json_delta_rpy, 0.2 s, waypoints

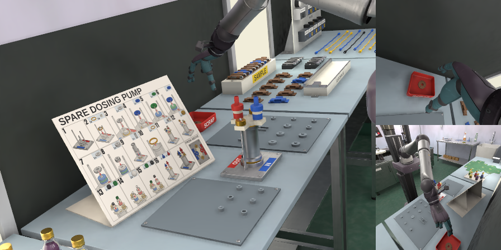R 766 -260 976, 15 -5 -99, 93 -34 16, 96, tips 15 -12 123, 24 106 124, 7 106 125, -10 40 65, -22 39 59. Base. Camera -12 1119 1369, 50 -80 -32, -86 -49 -13

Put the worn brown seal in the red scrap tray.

{"arm": {"position": {"x": -5.6, "y": 2.1, "z": 7.8}, "rotation": {"roll": 0.3, "pitch": 1.1, "yaw": 0.0}, "thumb": {"thumb_x": 0.1, "thumb_y": 0.1, "thumb_z": 0.1}, "index": {"index_x": 0.5, "index_y": 0.6, "index_z": -0.1}, "middle": {"middle_x": -0.1, "middle_y": 0.2, "middle_z": 0.0}, "ring": {"ring_x": 0.0, "ring_y": 0.6, "ring_z": 0.7}, "little": {"little_x": 0.3, "little_y": -0.2, "little_z": 0.4}}, "base": {"forward": -0.1, "left": 0.0, "turn_left": 0.0}}
